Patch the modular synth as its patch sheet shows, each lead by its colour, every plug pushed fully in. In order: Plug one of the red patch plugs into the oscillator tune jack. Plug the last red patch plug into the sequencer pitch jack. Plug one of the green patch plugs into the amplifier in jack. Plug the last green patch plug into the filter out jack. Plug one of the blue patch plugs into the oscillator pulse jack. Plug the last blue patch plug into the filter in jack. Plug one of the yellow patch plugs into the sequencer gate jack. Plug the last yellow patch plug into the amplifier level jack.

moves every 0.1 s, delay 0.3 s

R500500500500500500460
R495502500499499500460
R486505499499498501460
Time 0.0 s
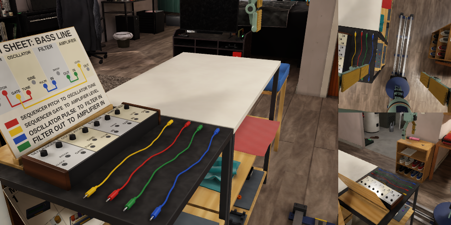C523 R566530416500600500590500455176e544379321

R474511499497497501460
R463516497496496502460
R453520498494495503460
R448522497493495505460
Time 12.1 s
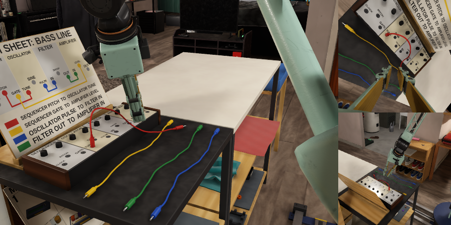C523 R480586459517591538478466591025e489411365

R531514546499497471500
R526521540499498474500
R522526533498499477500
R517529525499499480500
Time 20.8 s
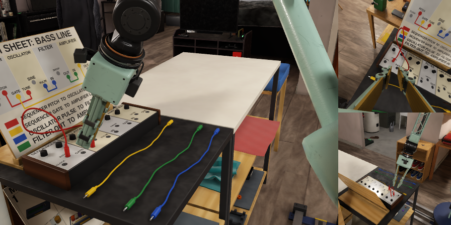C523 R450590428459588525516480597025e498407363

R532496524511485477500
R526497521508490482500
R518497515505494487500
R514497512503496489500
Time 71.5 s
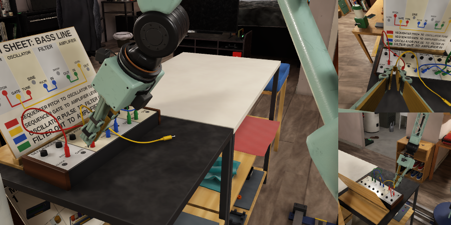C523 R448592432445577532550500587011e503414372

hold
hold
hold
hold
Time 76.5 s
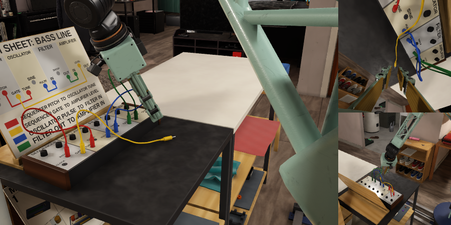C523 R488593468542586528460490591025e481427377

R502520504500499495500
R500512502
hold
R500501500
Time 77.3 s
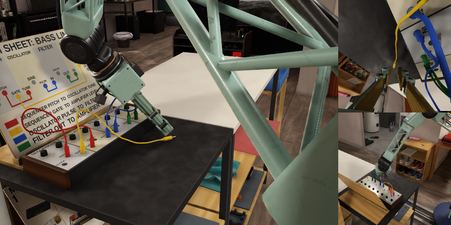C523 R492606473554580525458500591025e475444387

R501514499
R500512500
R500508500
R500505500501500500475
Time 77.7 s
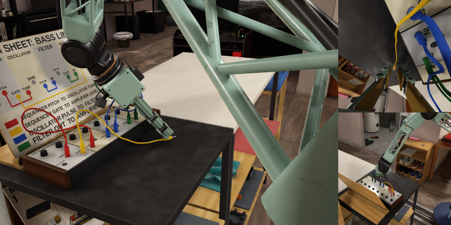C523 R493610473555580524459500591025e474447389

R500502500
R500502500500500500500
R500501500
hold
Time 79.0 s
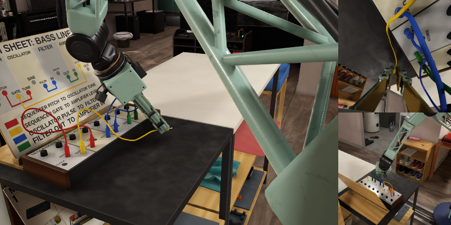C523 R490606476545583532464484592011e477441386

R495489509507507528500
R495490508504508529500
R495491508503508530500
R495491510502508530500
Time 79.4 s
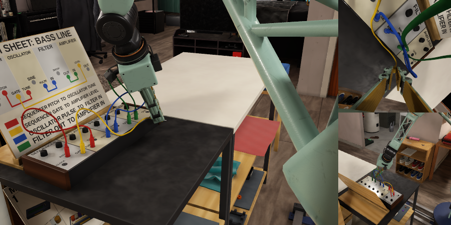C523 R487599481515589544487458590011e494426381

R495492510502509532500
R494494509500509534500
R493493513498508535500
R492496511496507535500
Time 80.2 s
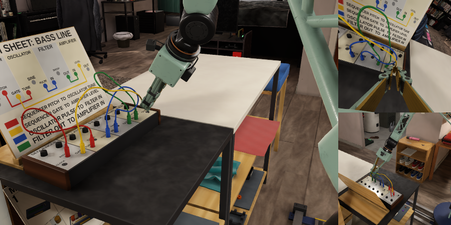C523 R481593489455576547545474586011e521427387

R492504507498499511500
R495505506500499505500
R496503502
hold
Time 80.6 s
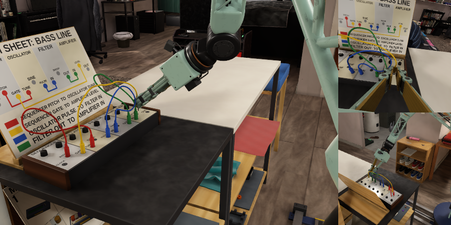C523 R476594493432561540550500586011e533441397

hold
hold
R500501501
R500502501
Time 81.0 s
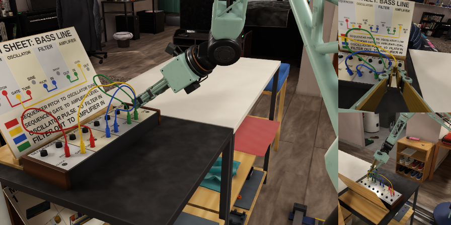C523 R475594494431560540550500587011e533443398

R500504501
R500506500
R500506500500501500500
R500506500
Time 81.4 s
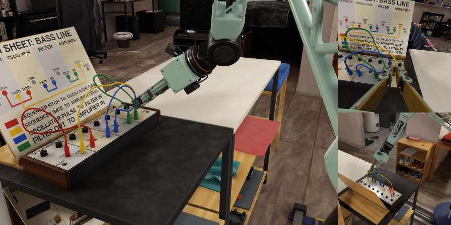C523 R475595494431560540550500587011e533443399

R500506500
R501507500
R500509500
R500508500
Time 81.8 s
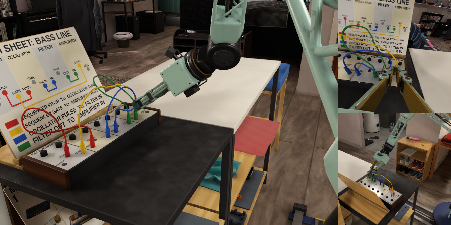C523 R475597494431560541551500586011e533445400

R500507500
R500509500
R500510500
R500508500
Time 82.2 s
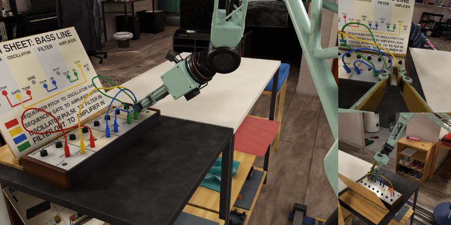C523 R475599494431559541550500586011e533446401

hold
hold
R500504500
R500502500499500498514
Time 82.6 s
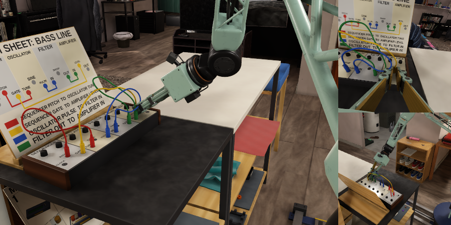C523 R475600494430559541550500586011e533448401

R500501500
R500501500499500499500
hold
hold
hold
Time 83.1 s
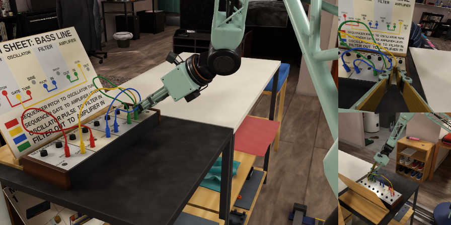C523 R476600494431560540550500586016e533447401

R499501499
R504497497
R510492493
R518483487500499500500
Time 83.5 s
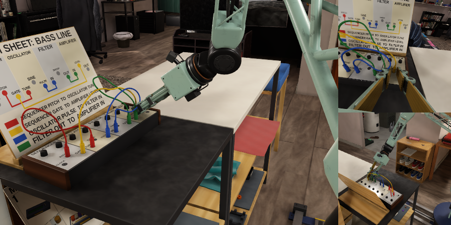C523 R476600494431560540550500586024e533447401

R525478484500499500526
R532474482
R534472480
R532473481
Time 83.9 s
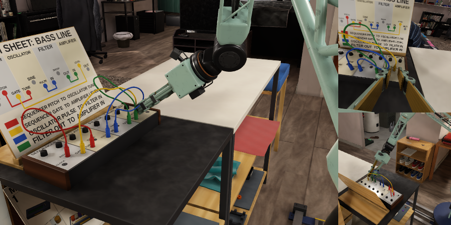C523 R481595490431560540550500587025e538441397

R529477483
R523482487499499500500
R516488490
R508494495
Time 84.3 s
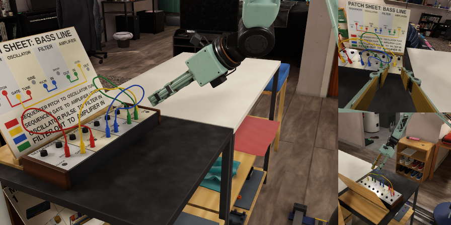C523 R495584482431560541551499586051e547430388

hold
R500500500499500500500
hold
hold
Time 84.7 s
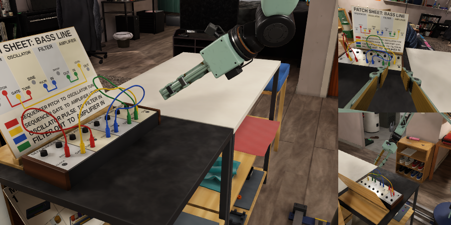C523 R501579479431560540550500586051e550427385

hold
hold
hold
hold
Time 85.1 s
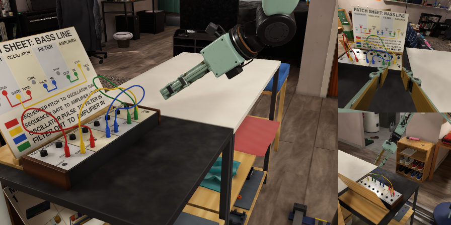C523 R501579479431560540550500586051e550427385

hold
hold
hold
hold
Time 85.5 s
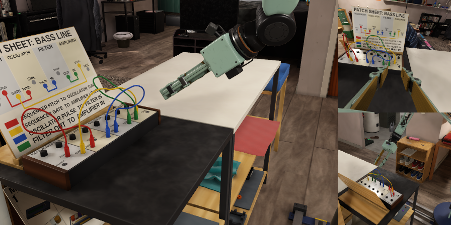C523 R501579479431560540550500586051e550427385

hold
hold
hold
hold
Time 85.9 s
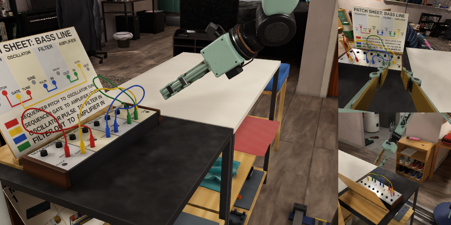C523 R501579479431560540550500586051e550427385

done
